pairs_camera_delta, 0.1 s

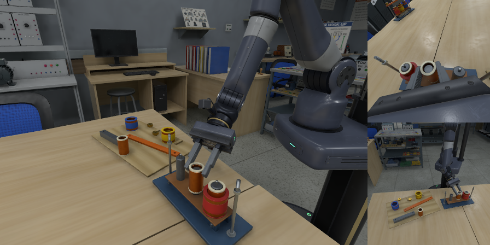R 33 112 480, -46 78 -43, -84 -22 50, 37. Base. Camera 1160, 1 -92 -39

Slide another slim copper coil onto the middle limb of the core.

position x=+0 y=+9 z=+4 grip=-10
